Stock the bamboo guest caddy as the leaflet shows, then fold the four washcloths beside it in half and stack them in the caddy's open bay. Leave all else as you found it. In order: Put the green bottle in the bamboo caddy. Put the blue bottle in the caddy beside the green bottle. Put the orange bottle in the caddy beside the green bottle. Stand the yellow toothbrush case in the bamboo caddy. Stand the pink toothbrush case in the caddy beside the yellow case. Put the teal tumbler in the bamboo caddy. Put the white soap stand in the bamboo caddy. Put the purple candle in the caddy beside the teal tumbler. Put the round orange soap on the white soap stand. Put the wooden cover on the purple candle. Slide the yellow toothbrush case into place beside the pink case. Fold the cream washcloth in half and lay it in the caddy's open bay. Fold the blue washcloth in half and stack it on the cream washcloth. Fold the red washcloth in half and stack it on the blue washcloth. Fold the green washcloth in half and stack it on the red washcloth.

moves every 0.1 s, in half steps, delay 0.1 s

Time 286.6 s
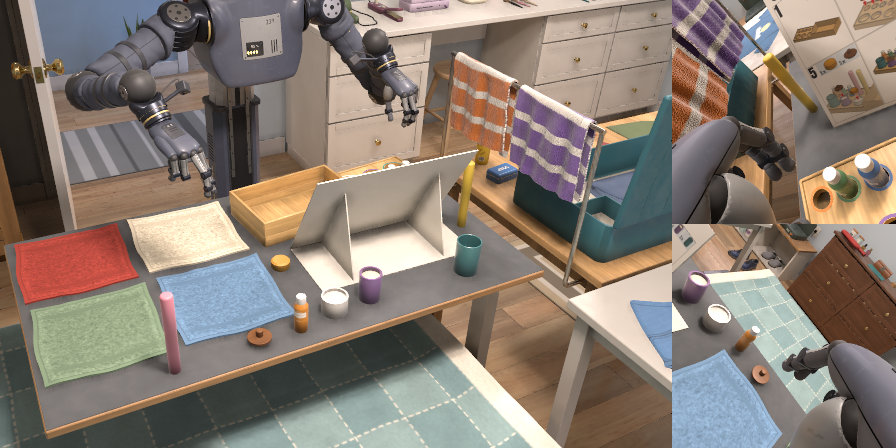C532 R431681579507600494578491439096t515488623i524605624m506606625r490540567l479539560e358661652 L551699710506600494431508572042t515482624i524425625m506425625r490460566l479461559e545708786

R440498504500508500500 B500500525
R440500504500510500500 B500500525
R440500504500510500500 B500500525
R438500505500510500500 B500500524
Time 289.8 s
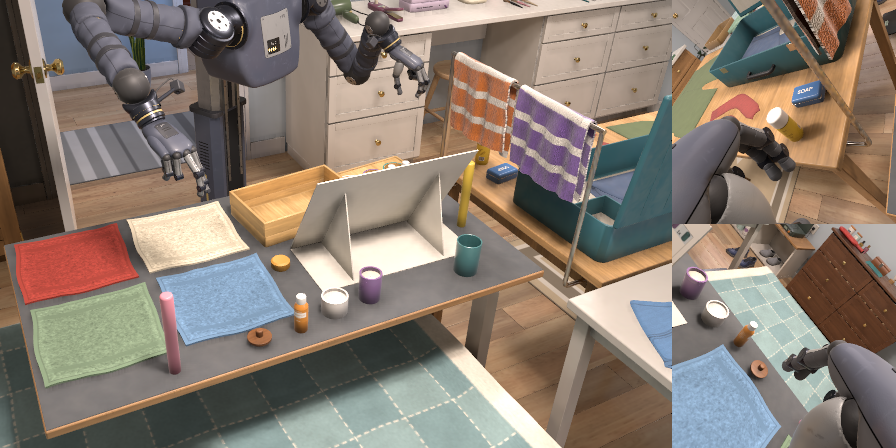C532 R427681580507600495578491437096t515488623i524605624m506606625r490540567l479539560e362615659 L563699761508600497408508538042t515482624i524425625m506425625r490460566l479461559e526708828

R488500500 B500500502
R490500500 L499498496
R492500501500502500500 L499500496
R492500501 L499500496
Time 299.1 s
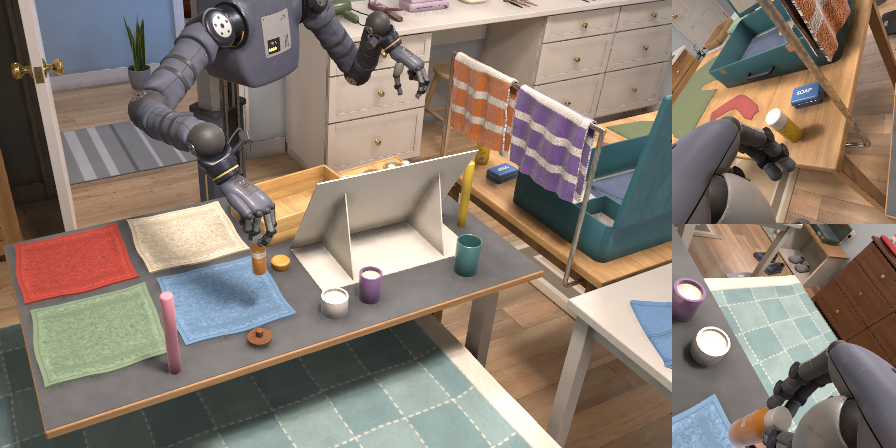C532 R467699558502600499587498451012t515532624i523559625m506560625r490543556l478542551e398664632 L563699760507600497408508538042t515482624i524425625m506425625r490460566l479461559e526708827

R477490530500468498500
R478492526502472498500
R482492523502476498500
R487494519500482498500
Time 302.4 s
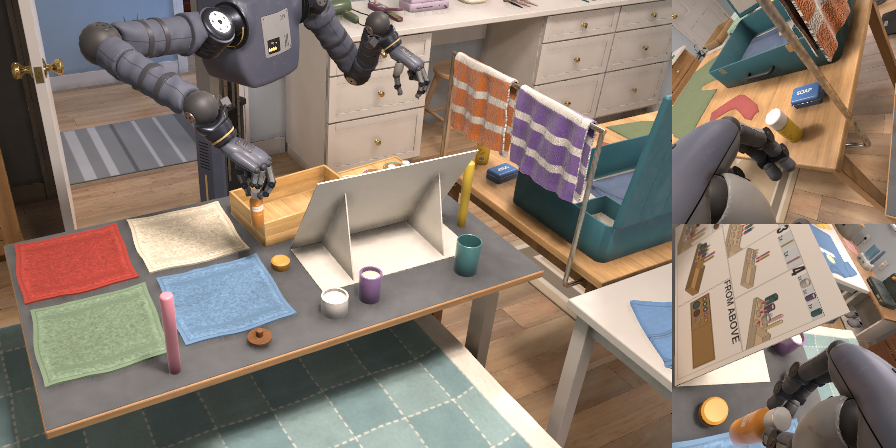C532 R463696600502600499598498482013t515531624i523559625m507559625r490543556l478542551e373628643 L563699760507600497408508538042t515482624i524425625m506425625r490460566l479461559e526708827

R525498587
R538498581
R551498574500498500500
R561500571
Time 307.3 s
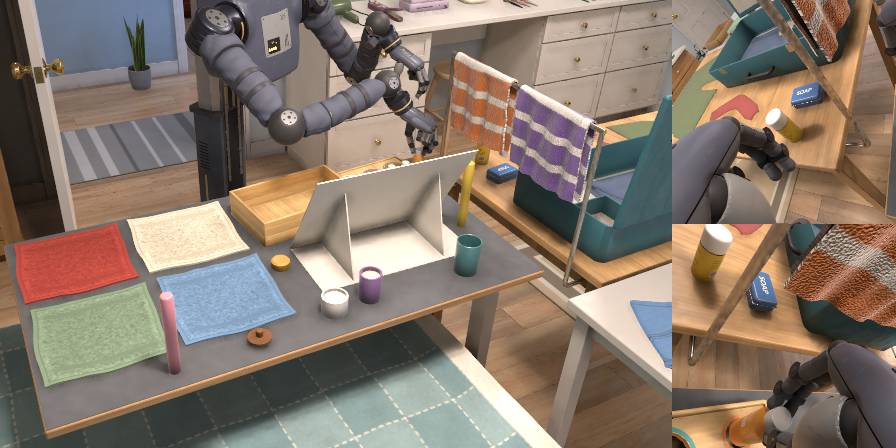C532 R567719703500600500600500494012t515531624i523559625m507559625r490543556l478542551e476684660 L563699760507600497408508538042t515482624i524425625m506425625r490460566l479461559e526708827

R500510498
R500510500
R500510500
R500508500
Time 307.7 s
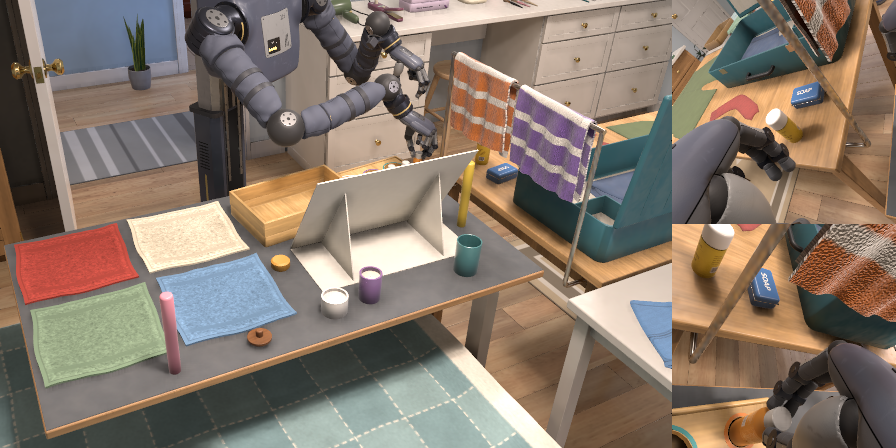C532 R567722703500600499600500494012t515531624i523559625m507559625r490543556l478542551e476685660 L563699760507600497408508538042t515482624i524425625m506425625r490460566l479461559e526708827

R500506500
hold
hold
hold
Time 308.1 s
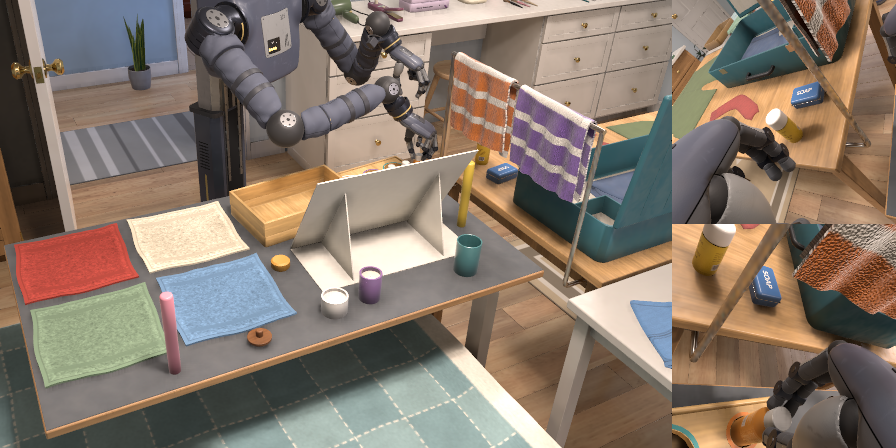C532 R567723703500600500600500494012t515531624i523559625m507559625r490543556l478542551e475686660 L563699760507600497408508538042t515482624i524425625m506425625r490460566l479461559e526708827

R498500500
R498502500
R500506500
R500508500
R500508500
R500508500
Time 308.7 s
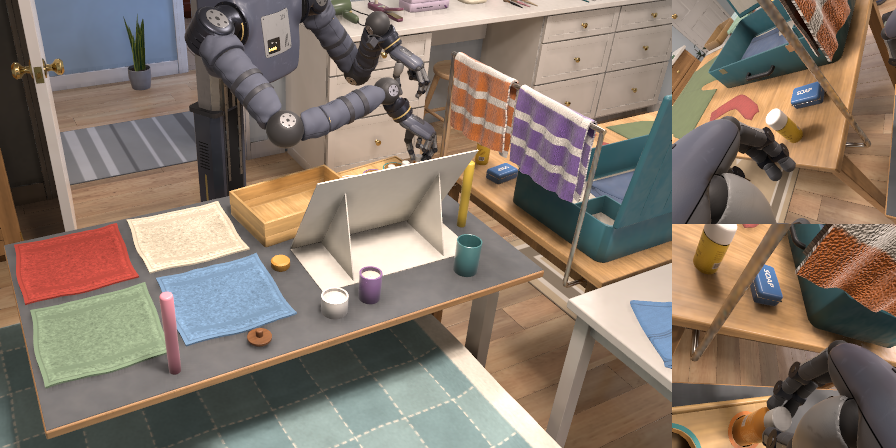C532 R567724703500600500600500494012t515531624i523559625m507559625r490543556l478542551e475687660 L563699760507600497408508538042t515482624i524425625m506425625r490460566l479461559e526708827

R500506500t503520493i499491497m499490496
R500504500
hold
hold
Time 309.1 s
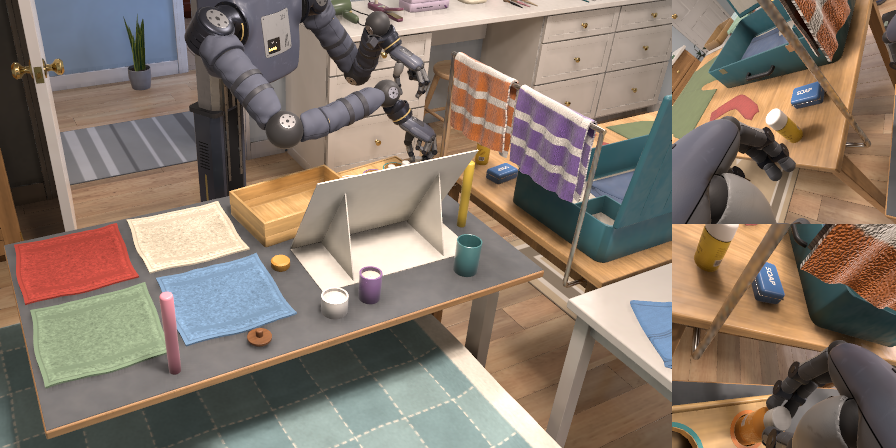C532 R567726703500600500600500494012t516532624i524559625m507559625r490543556l478542551e475687661 L563699760507600497408508538042t515482624i524425625m506425625r490460566l479461559e526708827

hold
Rt501510497i499495498m499495498
Rt499500500i500499500m500499500
Rt500498500i500502500m500501500
Rt500498500i500503500m501503500
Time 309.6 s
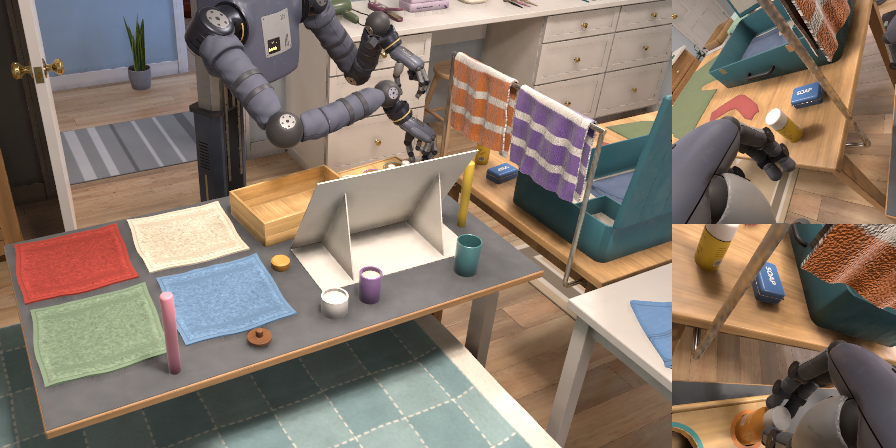C532 R567726703500600500600500494014t516531624i525559625m506560626r490543556l478542551e475687661 L563699760507600497408508538042t515482624i524425625m506425625r490460566l479461559e526708827

Rt500497500i500504500m500504500
Rt500493500i500509500m500510500r500499502l500499501
Rt500492500i499511500m500511500r500497503l501497503
Rt499494500i499508500m500508500r500498506l501498505
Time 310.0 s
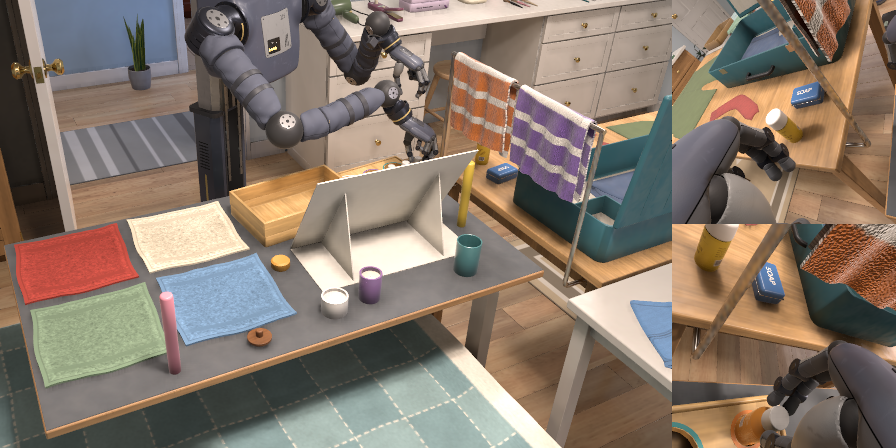C532 R567726703500600500600500494023t516527624i525564626m507565626r490543556l478541551e475687661 L563699760507600497408508538042t515482624i524425625m506425625r490460566l479461559e526708827

Rt499498500r500499504
Rr500500503
Rr500500502l500501503
Rr500500502
Rr500500502
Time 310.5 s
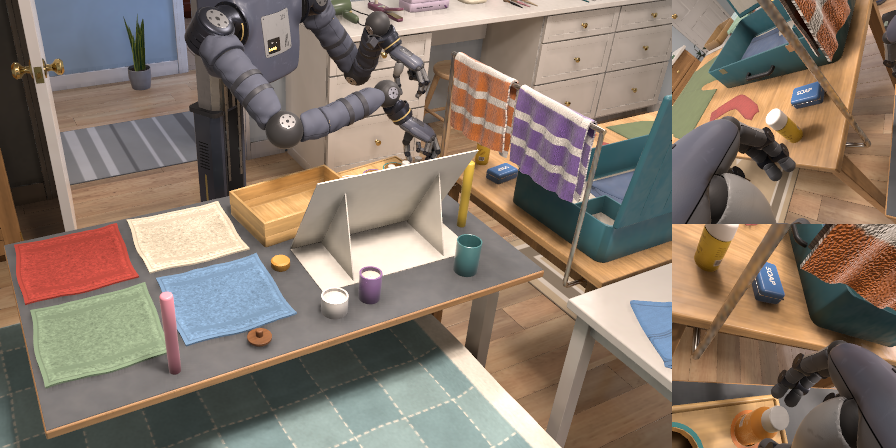C532 R567726703500600500600500494036t515521624i524572626m507573626r490540562l479539556e475687661 L563699760507600497408508538042t515482624i524425625m506425625r490460566l479461559e526708827

Rr500500502l500500501
Rr500500502
Rr500500502l500499501
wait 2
R500490500
R500480500e505486491
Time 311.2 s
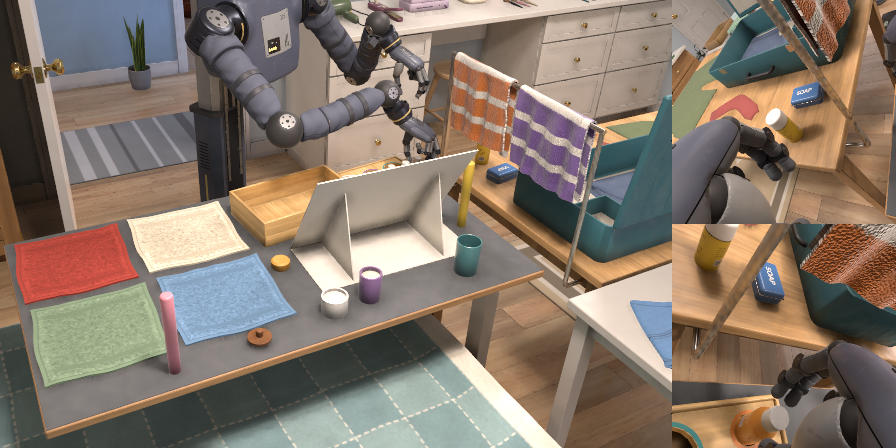C532 R567726703500600500600500494036t515521624i524572626m507573626r490540566l478539559e475687661 L563699760507600497408508538042t515482624i524425625m506425625r490460566l479461559e526708827

R500468500
R498462500
R498458498
R495456497
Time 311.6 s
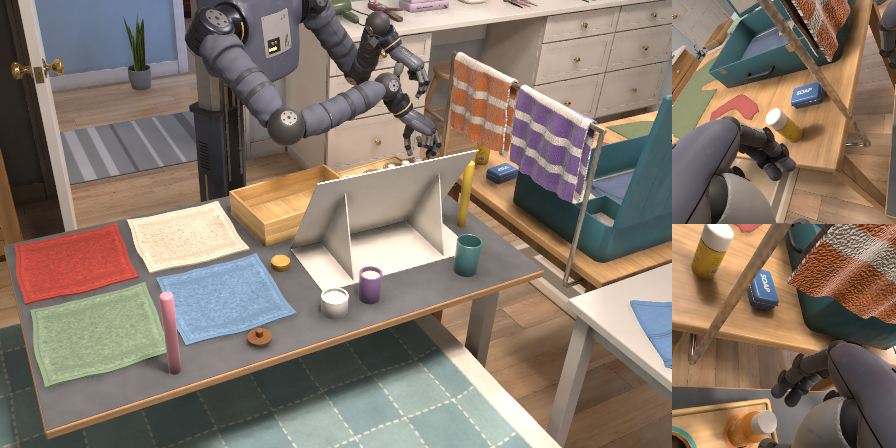C532 R567720703500600500600500494036t515521624i524572626m507573626r490540566l478539559e476684659 L563699760507600497408508538042t515482624i524425625m506425625r490460566l479461559e526708827

R484456491
R470456481500502500500
R452462470500504502500
R438466460502506502500
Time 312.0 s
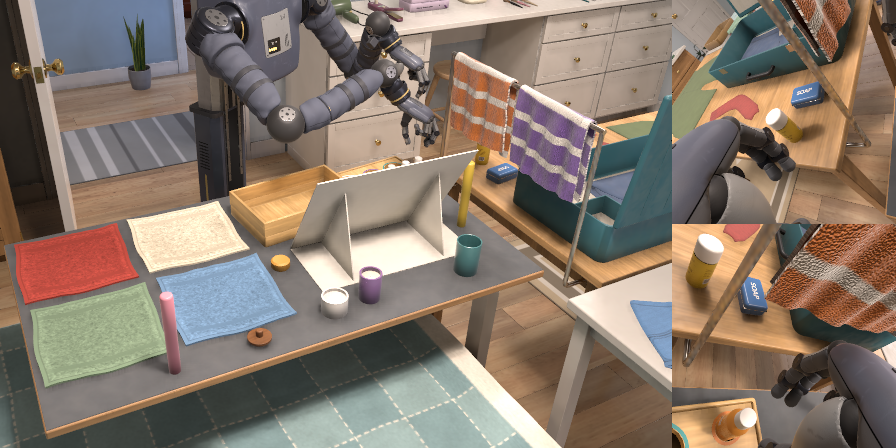C532 R563710701501600499600499494036t515521624i524572626m507573626r490540566l478539559e475681656 L563699760507600497408508538042t515482624i524425625m506425625r490460566l479461559e526708827

R431468455500506500500
R431470455500506500500
R431472455500506502500e443486455
R431474453500506502500e440482456
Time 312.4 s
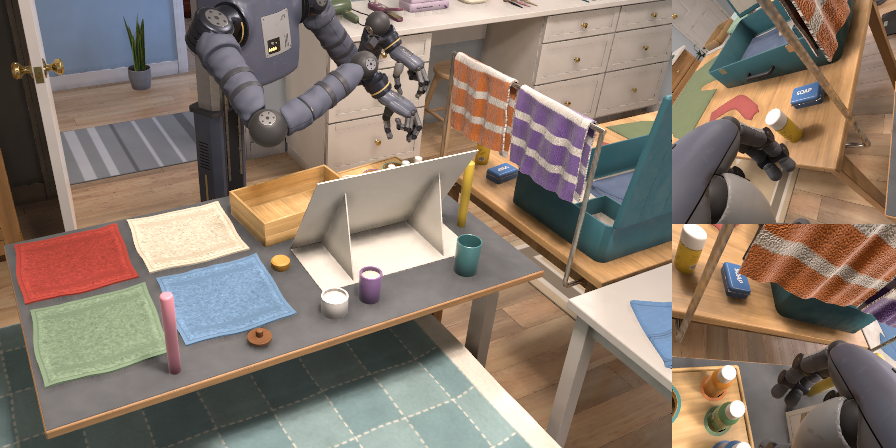C532 R549703691501600500599499489036t515521624i524572626m507573626r490540566l478539559e464680646 L563699760507600497408508538042t515482624i524425625m506425625r490460566l479461559e526708827

R432478449500512498500
R432486445499518496500
R433488443497518496500
R434488445497518496500
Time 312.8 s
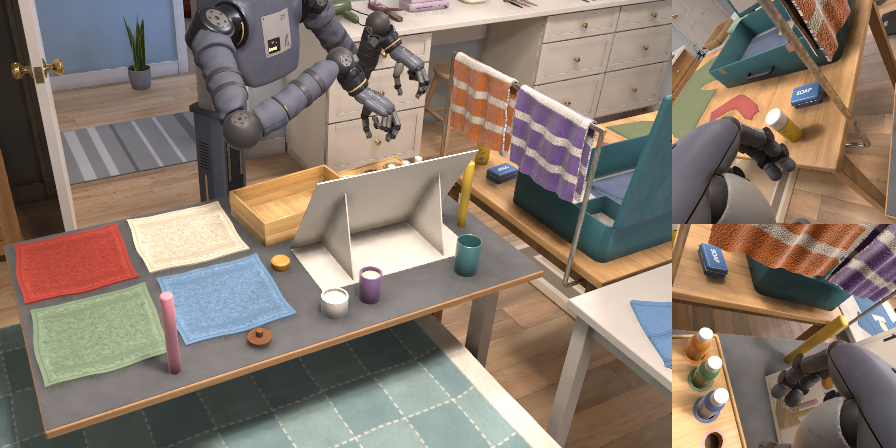C532 R534698680503600499598497480036t515521624i524572626m507573626r490540566l478539559e449678637 L563699760507600497408508538042t515482624i524425625m506425625r490460566l479461559e526708827

R434490445497518496500
R434490445497518496500
R434490445499520494500
R434490445499520494500
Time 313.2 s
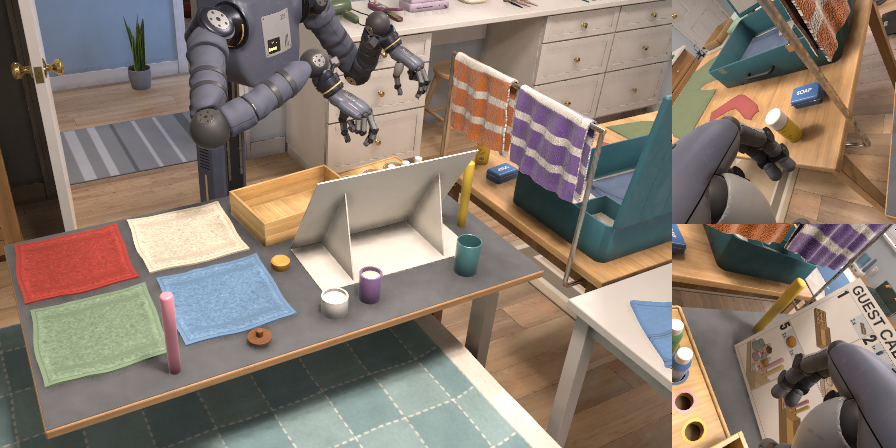C532 R519695667506600497594493467036t515521624i524572626m507573626r490540566l478539559e431674632 L563699760507600497408508538042t515482624i524425625m506425625r490460566l479461559e526708827

R434490445497518496500
R435490444497518496500e405444492
R440490449497516496500e413440499
R448490458499514496500
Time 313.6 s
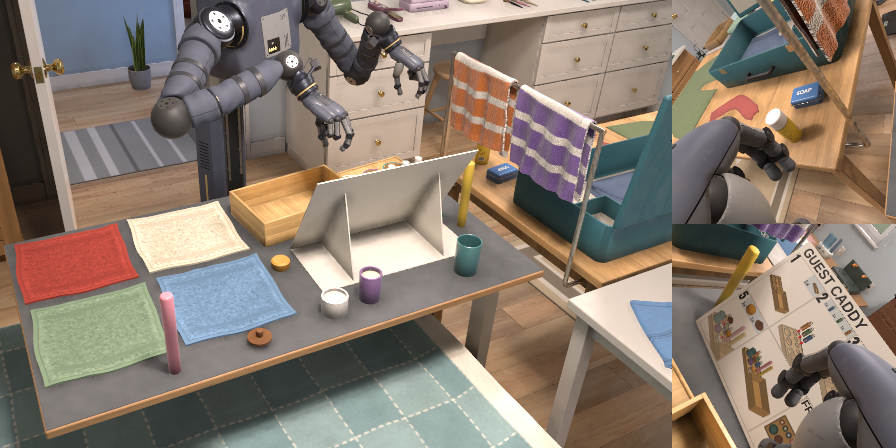C532 R505693655510599494588489453036t515521624i524572626m507573626r490540566l478539559e409665629 L563699760507600497408508538042t515482624i524425625m506425625r490460566l479461559e526708827

R462494468500512498500
R474496478500508498500
R488498488
hold
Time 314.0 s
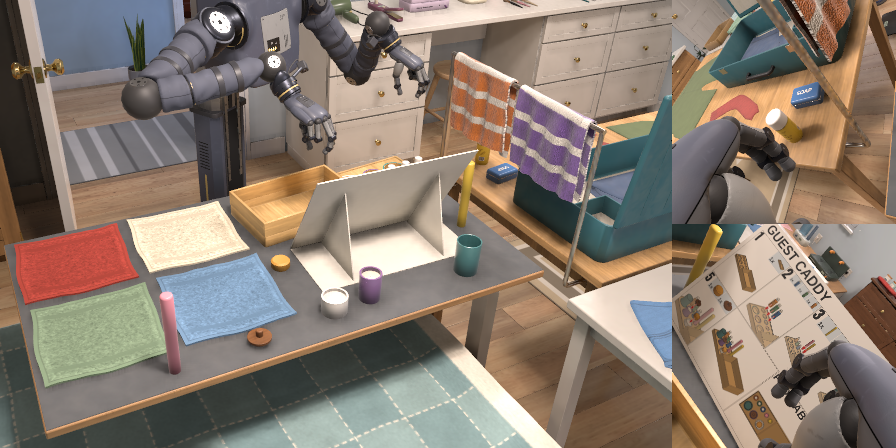C532 R496691647512599493583486446036t515521624i524572626m507573626r490540566l478539559e396655631 L563699760507600497408508538042t515482624i524425625m506425625r490460566l479461559e526708827

hold
hold
B500500496
B500500484
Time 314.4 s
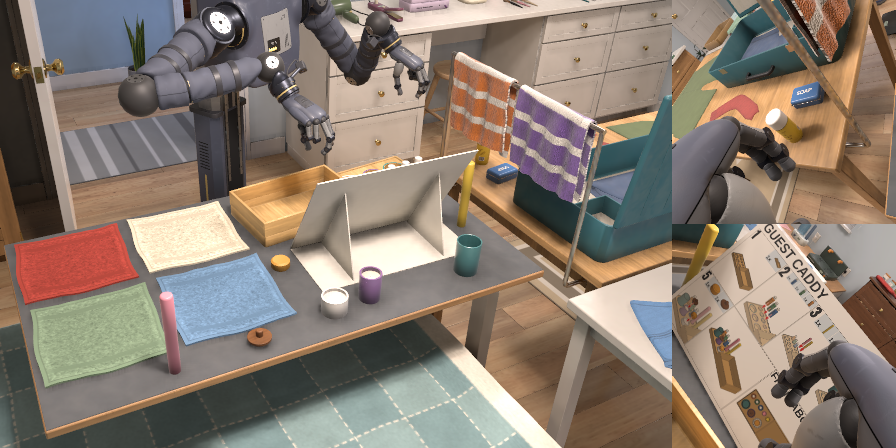C532 R495691647512599493583486446036t515521624i524572626m507573626r490540566l478539559e395655631 L563699760507600497408508538042t515482624i524425625m506425625r490460566l479461559e526708827

B500500467
R498500498 B500500452
R495500497 L497498496 B500500441
B500500435
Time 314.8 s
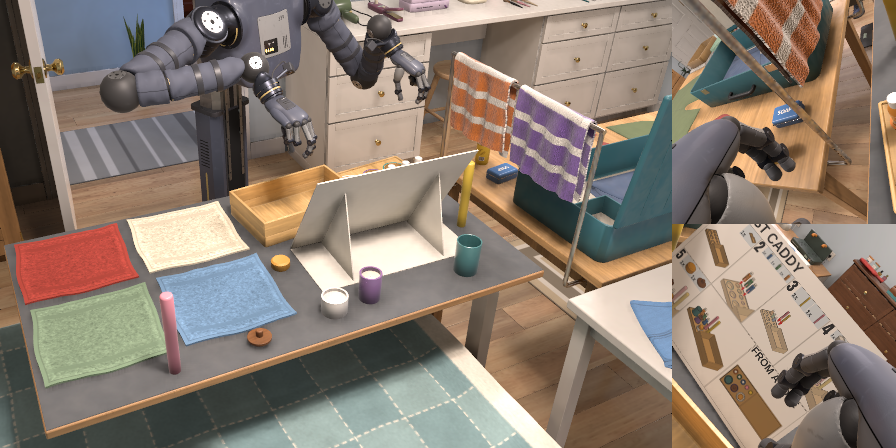C532 R482691641511599491576486437036t515521624i524572626m507573626r490540566l478539559e383655635 L562699746507600496413508548042t515482624i524425625m506425625r490460566l479461559e531708819

L500500498 B500500434
B500500438
B500500447
L500500502 B500500461
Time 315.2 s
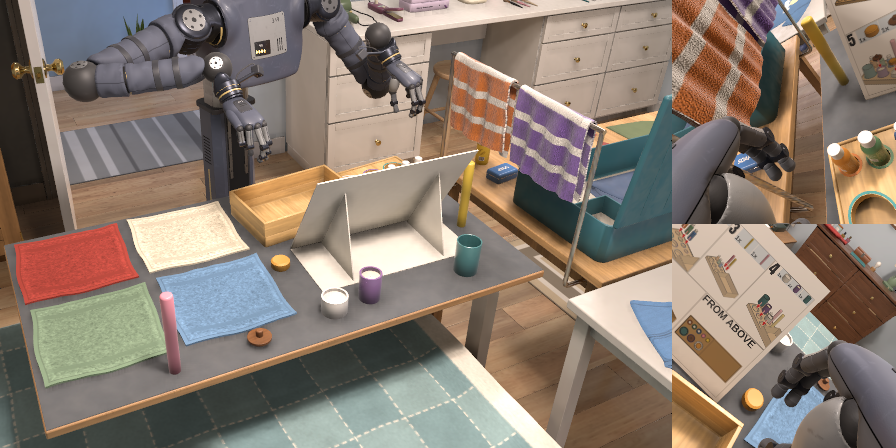C532 R457691635509599490563486423036t515521624i524572626m507573626r490540566l478539559e359654649 L556699722506600495424508564042t515482624i524425625m506425625r490460566l479461559e540708800

B500500477
R502500502
R504500501 L503500504
hold
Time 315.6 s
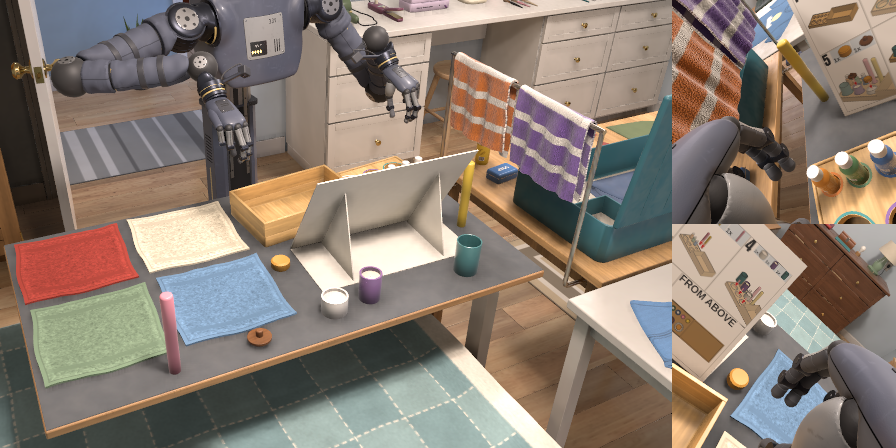C532 R449692634508599489558486420036t515521624i524572626m507573626r490540566l478539559e349654656 L553699715506600494428508569042t515482624i524425625m506425625r490460566l479461559e543708791

hold
hold
L508498486500498500500t500502500i500497500m500497500
L519496468500496500500t500503500
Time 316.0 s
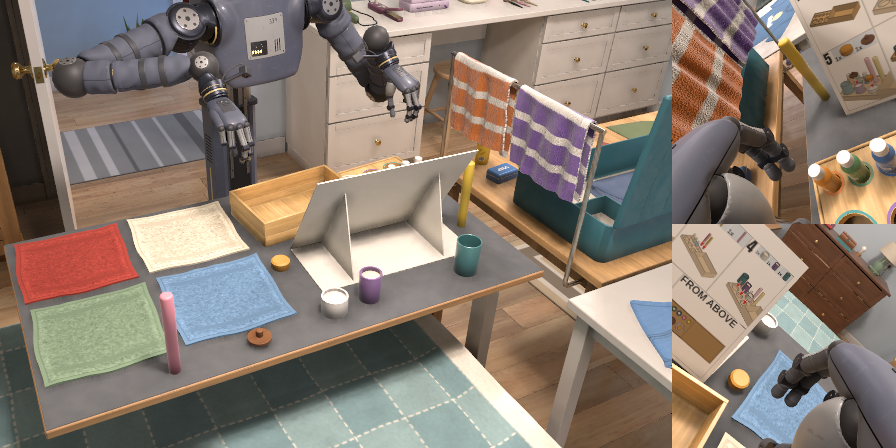C532 R449692634508599489558486420036t515521624i524572626m507573626r490540566l478539559e350655655 L553699715506600494428508569042t515482624i524425625m506425625r490460566l479461559e543708792

L530492448500494502500i500497500
L537490433502494502500
L542488426502494500500
L542488428500492500500
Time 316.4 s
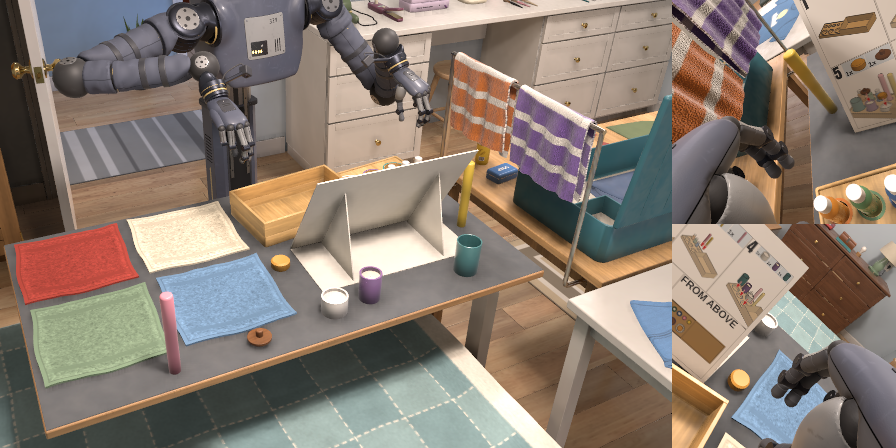C532 R450691634508599489558486420036t515521624i524572626m507573626r490540566l478539559e350655655 L560697703505600496425507565048t515485624i524422625m506422625r490460566l479461559e546706780

L542488428500492500500
L540488428500492500500
L542488428500492500500
L541488430500492500500
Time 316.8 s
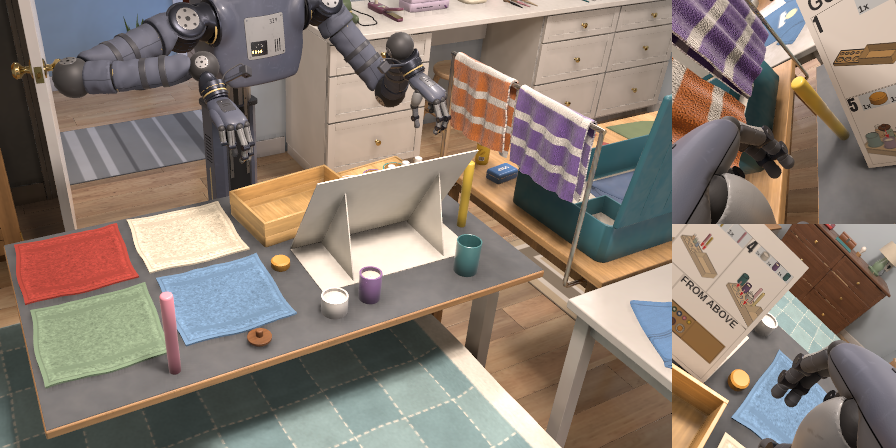C532 R450691634508599489558486420036t515521624i524572626m507573626r490540566l478539559e350655655 L570694687505600497421505561048t515485624i524422625m506422625r490460566l479461559e549701765

L529490446498494500500
L519494468498496500500
L510498488
hold
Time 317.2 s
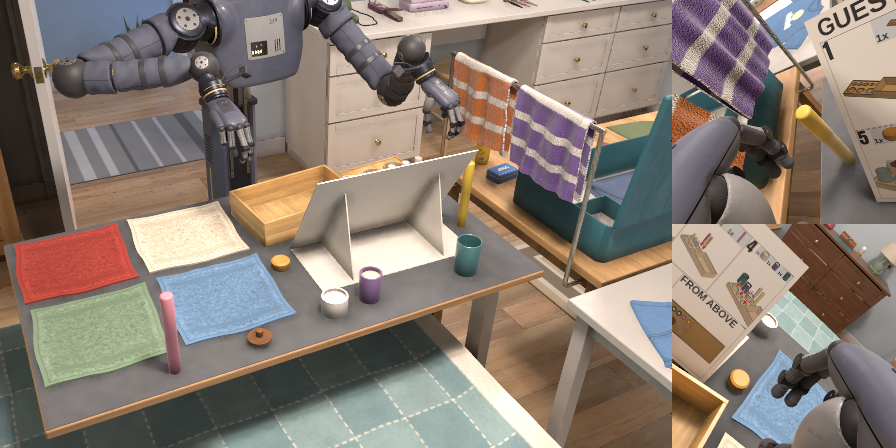C532 R450692634508599489558486420036t515521624i524572626m507573626r490540566l478539559e350655655 L575693677504600498418505558048t515485624i524422625m506422625r490460566l479461559e550696755

L500500500
hold
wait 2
L508500490500498500500
L516500477
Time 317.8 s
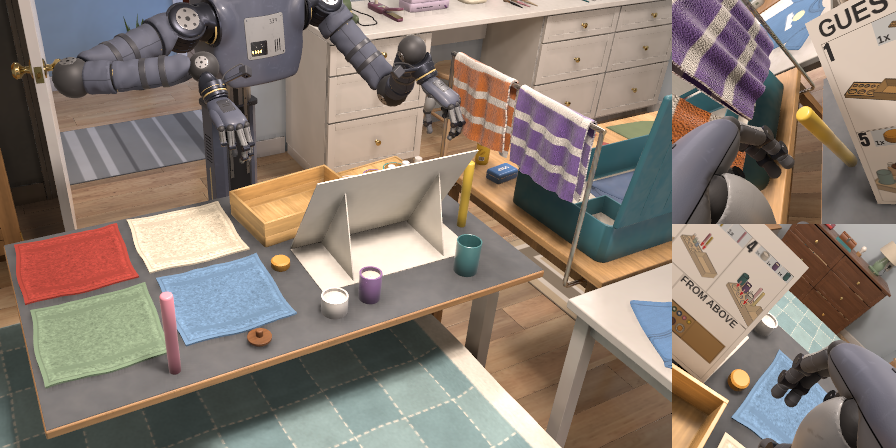C532 R450692634508599489558486420036t515521624i524572626m507573626r490540566l478539559e350655655 L576693676504600497418505558048t515485624i524422625m506422625r490460566l479461559e550696755

L528500461502496502500
L536502449503494504500
L541502442501494504500
L541502442500494502500
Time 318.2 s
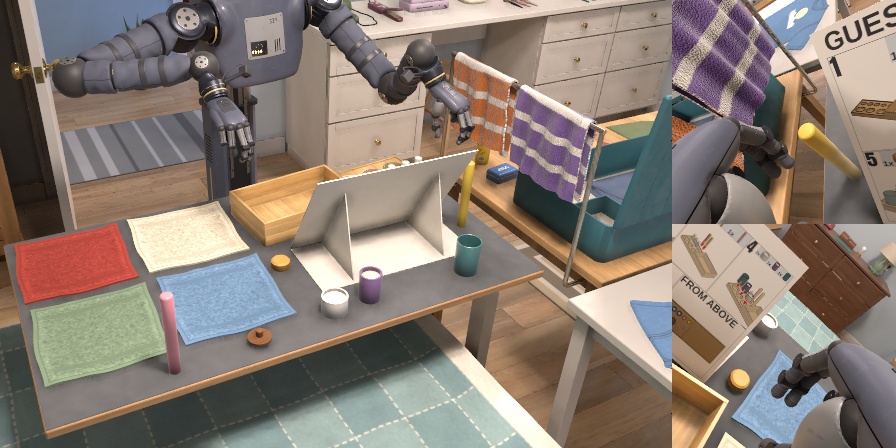C532 R450691634508599489558486420036t515521624i524572626m507573626r490540566l478539559e350655655 L581693668503600499417503555048t515485624i524422625m506422625r490460566l479461559e550691748

L541500444500494502500
L540500448500494502500
L530500460
L518500475500498500500
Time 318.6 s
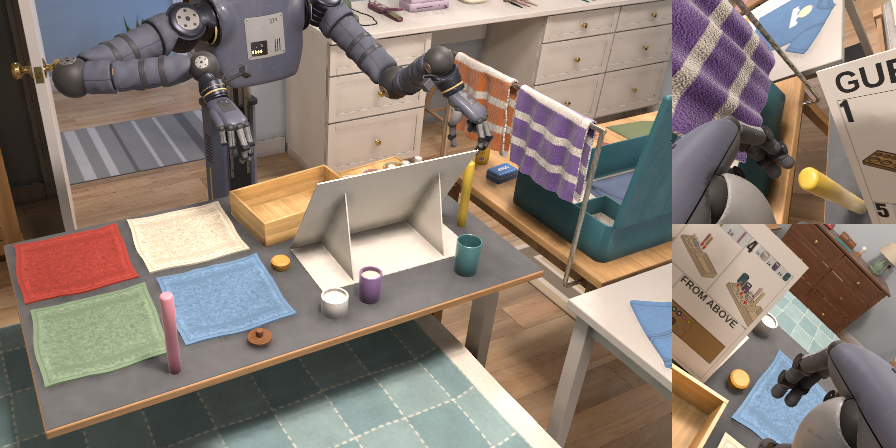C532 R450691634508599489558486420036t515521624i524572626m507573626r490540566l478539559e350655655 L590693656500600500414500551048t515485624i524422625m506422625r490460566l479461559e550683738

L508500488
hold
hold
L500508502
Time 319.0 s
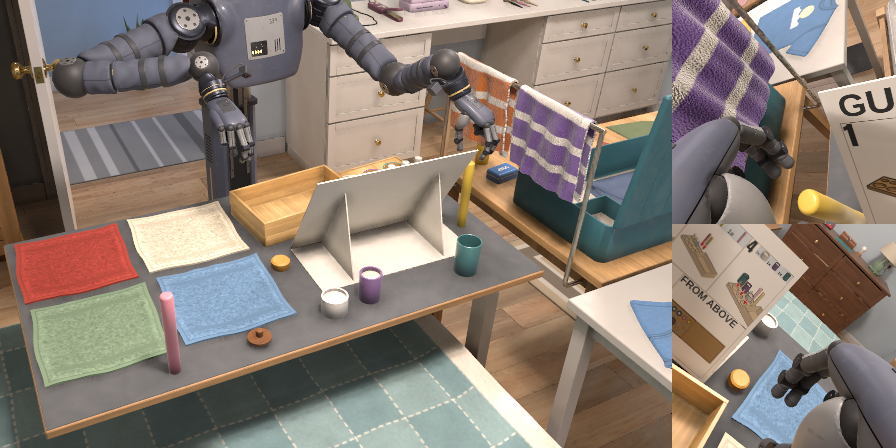C532 R450692634508599489558486420036t515521624i524572626m507573626r490540566l478539559e350655655 L592693653500600500414500551048t515485624i524422625m506422625r490460566l479461559e549679735

L500516500
L500526500
L500534500
L500538500
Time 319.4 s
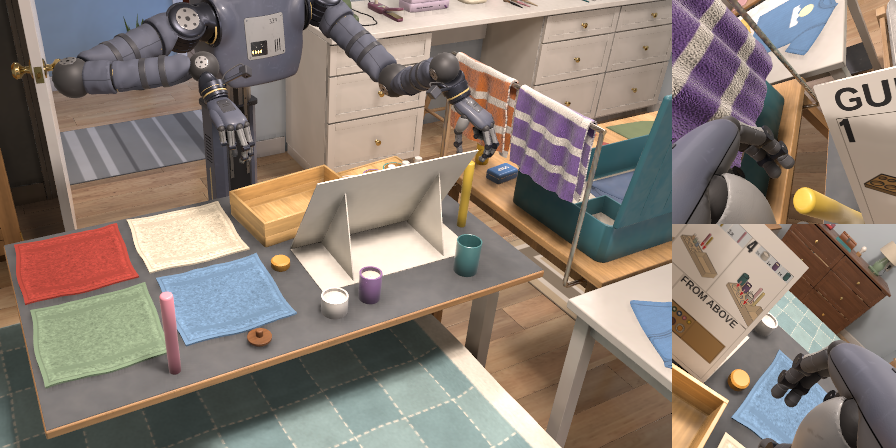C532 R450692634508599489558486420036t515521624i524572626m507573626r490540566l478539559e350655655 L592696653500600500414500551048t515485624i524422625m506422625r490460566l479461559e549681735

L500536500
L498528500
L498516500
L500506500
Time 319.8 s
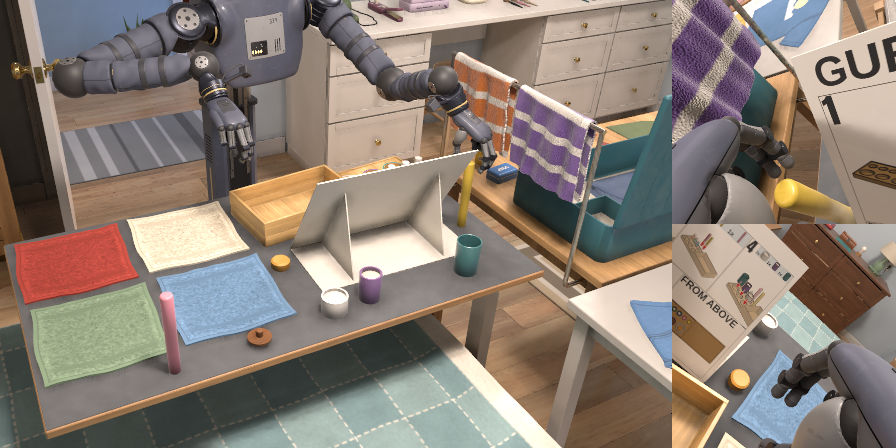C532 R450692634508599489558486420036t515521624i524572626m507573626r490540566l478539559e350655655 L592704653500600500414500551048t515485624i524422625m506422625r490460566l479461559e547685737

hold
hold
hold
Lt500494500i500505500m500505500
hold
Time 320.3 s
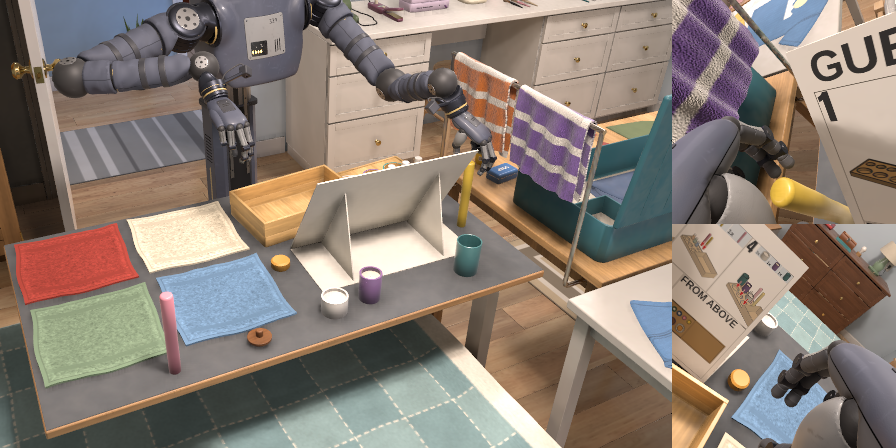C532 R450692634508599489558486420036t515521624i524572626m507573626r490540566l478539559e350655655 L592705653500600500414500551048t515485624i524422625m506422625r490460566l479461559e547685737

Lm500505500
Lt500496500i500504500m500505500
Lt500496500i500504500m500505500
Lm500505500
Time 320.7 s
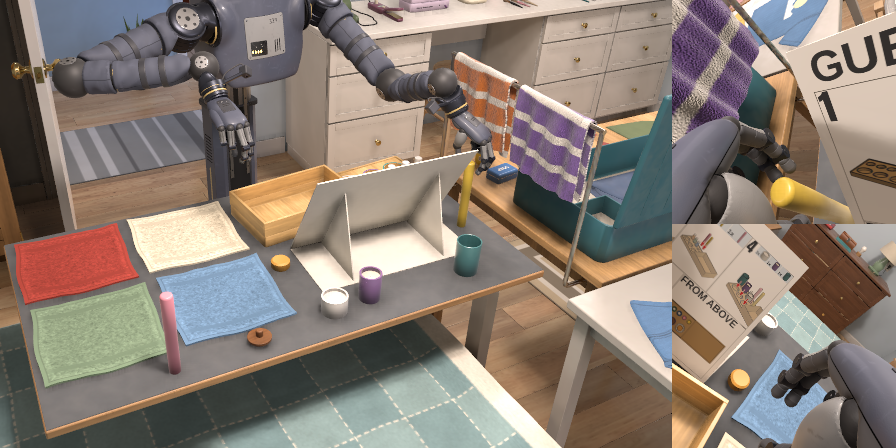C532 R450692634508599489558486420036t515521624i524572626m507573626r490540566l478539559e350655655 L592705653500600500414500551035t515478624i524428625m506429625r490460566l479461559e547685737

Lt500496500i500504500m500505500
Lt500496500i500504500m500505500
Lt499496500m500505500
Lt499496500i500504500m500505500
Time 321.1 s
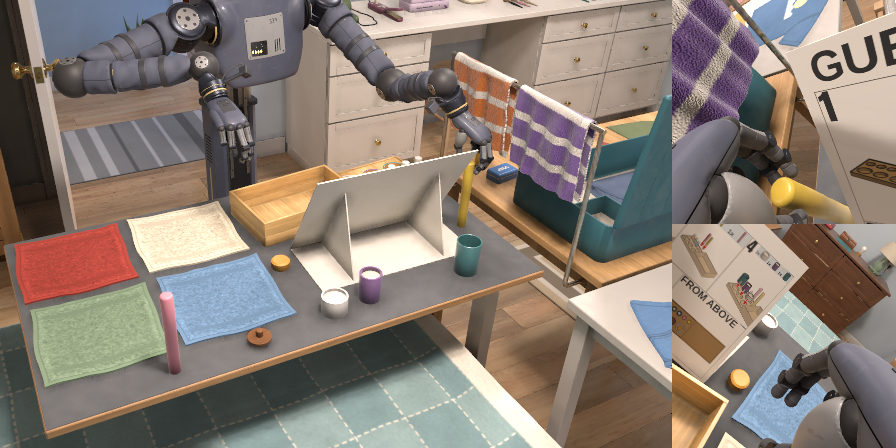C532 R450692634508599489558486420036t515521624i524572626m507573626r490540566l478539559e350655655 L592705653500600500414500551025t516474624i524433625m506435625r490460566l479461559e547685737

Lt500495500i500504501m500505500
Lt500500499m500501500
Li500505500
Lt500500499i500507499
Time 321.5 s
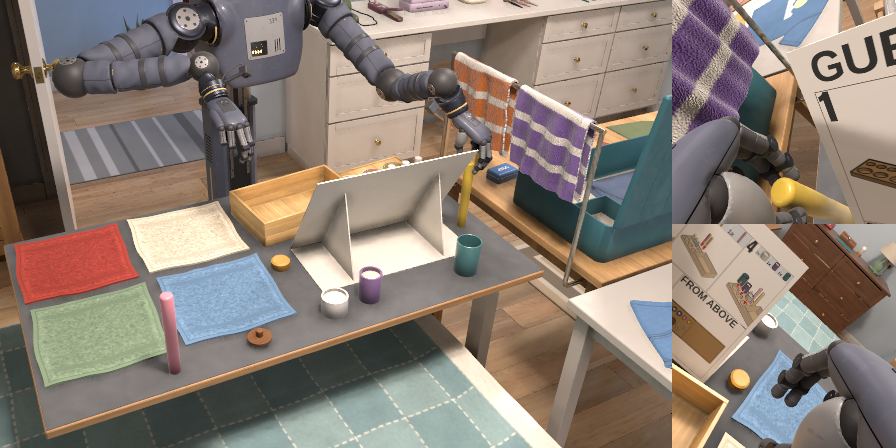C532 R450691634508599489558486420036t515521624i524572626m507573626r490540566l478539559e350655655 L592705653500600500414500551021t515473624i524437626m506438626r490460566l479461559e547685737

Lt500496500i500503499m500503499
Lt501486497i499505498m500507497r500499498l500500498
Lt503477494i498508497m500510496r500500497
Lt503476492i498511496m500511495l501500497
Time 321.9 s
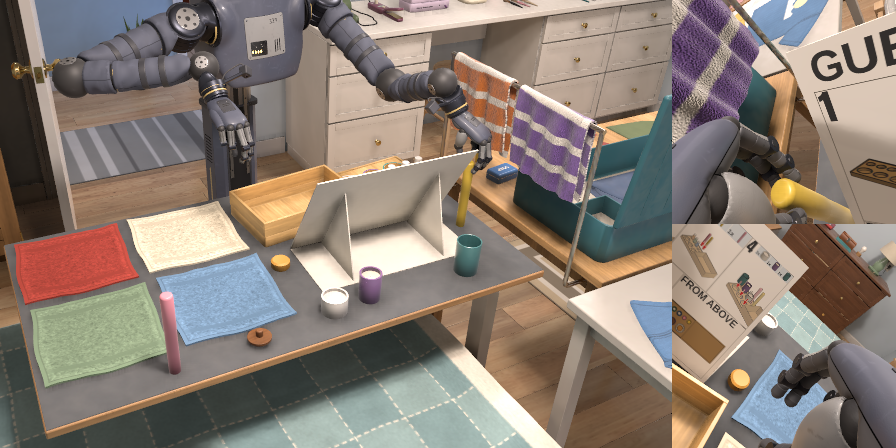C532 R450692634508599489558486420036t515521624i524572626m507573626r490540566l478539559e350655655 L592705653500600500414500551018t515472624i524439625m506439625r490460565l479461558e547685737

Lt502484495i498508497m500507497r500500497l501499497
Lr500500497
Ll501499498
Lr500500497l500500498
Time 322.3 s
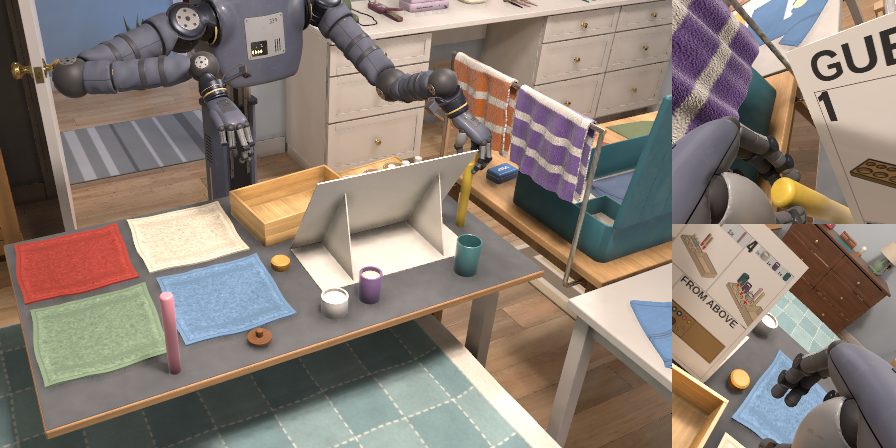C532 R450692634508599489558486420036t515521624i524572626m507573626r490540566l478539559e350655655 L592705653500600500414500551017t515471624i524439625m507439625r490460561l479460555e547685737

hold
Lr500499497l500500498
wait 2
L500490502i499508498r500499498l500499499
L500482502
